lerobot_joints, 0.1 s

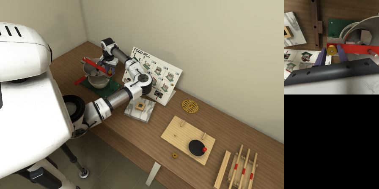R joints 0 96 -87 100 96 -92 59, 566 395 985, 0 0 -100, -67 74 0, 35. Torso joints 676. Base. Camera 267 -420 1786, 38 52 -77, 86 -51 8
{"j1.pos": 0.0, "j2.pos": 95.9, "j3.pos": -87.3, "j4.pos": 100.4, "j5.pos": 96.3, "j6.pos": -91.7, "j7.pos": 58.8, "grip.pos": 32, "t1.pos": 675.8, "forward.pos": 0.0, "left.pos": 0.0, "turn_left.pos": 0.0}

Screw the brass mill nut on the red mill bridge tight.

{"j1.pos": -0.1, "j2.pos": 94.8, "j3.pos": -86.6, "j4.pos": 100.4, "j5.pos": 95.3, "j6.pos": -92.7, "j7.pos": 31.4, "grip.pos": 32, "t1.pos": 677.0, "forward.pos": -0.1, "left.pos": -0.1, "turn_left.pos": 0.0}
